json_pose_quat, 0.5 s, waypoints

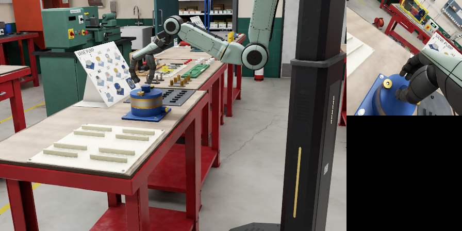R 539 194 160, 5 2 -100, 96 29 6, 37, tips 19 28 149, 31 84 150, 8 84 150, -14 49 80. Base. Camera -507 1352 490, 58 -76 -30, -80 -60 -2
{"arm": {"position": [0.539, 0.194, 0.160], "rotation": [0.016, 0.597, 0.802, 0.023], "gripper": 0.037, "thumb": [0.019, 0.028, 0.149], "index": [0.031, 0.084, 0.150], "middle": [0.008, 0.084, 0.150], "ring": [-0.014, 0.049, 0.080]}, "base": [0.000, 0.000, 0.000]}

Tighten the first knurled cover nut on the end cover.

{"arm": {"position": [0.558, 0.140, 0.160], "rotation": [0.010, 0.367, 0.930, 0.028], "index": [0.030, 0.085, 0.150], "ring": [-0.014, 0.048, 0.080]}, "base": [0.000, 0.000, 0.001]}
